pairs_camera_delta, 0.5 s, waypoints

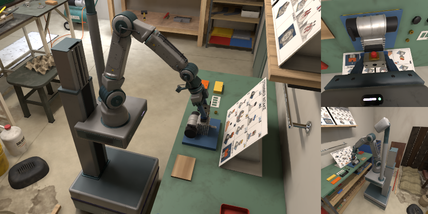R 219 17 1290, 40 77 49, 28 -61 74, 58. Base. Camera 987, 0 -77 -63

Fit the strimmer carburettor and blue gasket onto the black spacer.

position x=+0 y=+10 z=+7 grip=-5 | base forward=+0 left=+0 turn_left=+0.0
